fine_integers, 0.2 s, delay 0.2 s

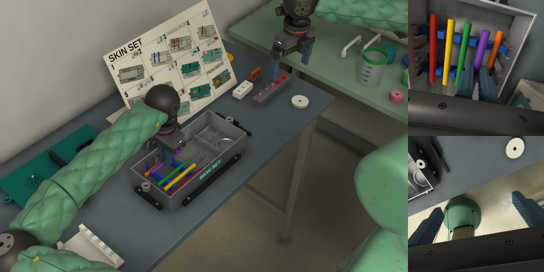R 678 -354 239, 0 0 -100, 0 -100 0, 110. L 733 31 67, 0 0 -100, 98 19 0, 10. Camera -65 519 1099, 56 -43 -71, -60 -80 1
67839,-35450,23916,-31407,1,38,11000,73259,3148,6668,-19931,-24224,30,964

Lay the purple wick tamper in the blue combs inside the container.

67812,-35487,23919,-31412,7,23,11000,73284,3082,6288,-19961,-24258,33,677
